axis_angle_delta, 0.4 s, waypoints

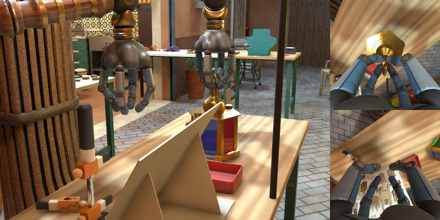R 503 -278 238, 0 0 -100, 96 29 0, 40, tips 0 -30 179, 30 0 179, 0 30 179, -30 0 179. L 638 61 250, 0 0 -100, 6 100 0, 18, tips 0 19 178, 19 0 179, 0 -19 178, -19 -1 179. Base. Camera 1033 -1124 474, -43 87 -24, 90 44 -2

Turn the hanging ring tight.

right position: 0.0 0.0 0.0; gripper: 4.0; thumb: 0.0 0.0 0.0; index: 0.0 0.0 0.0; middle: 0.0 0.0 0.0; ring: 0.1 0.0 0.0
left position: 0.0 0.1 0.0; rotation: 0.00 0.00 -1.00 43.8; gripper: 0.4; thumb: 0.0 -1.5 -0.9; index: -2.3 0.0 -1.4; middle: -0.1 2.2 -1.3; ring: 2.3 0.2 -1.3
base: 0.0 0.0 0.0
